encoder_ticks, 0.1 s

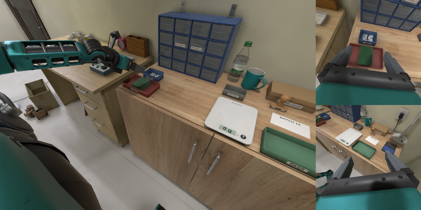R joints -12 50 52 135 -89 82 -24, 365 -342 256, 75 43 -51, 60 -76 24, 94. L joints 17 90 -27 106 -119 30 33, 521 469 138, 81 0 -59, 0 -100 0, 94. Torso joints 128. Camera 108 47 428, 61 42 -68, 57 -82 0
1914,2618,2644,3589,1034,2983,1777,94,2236,3073,1741,3251,693,2385,2419,94,128

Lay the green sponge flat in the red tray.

done
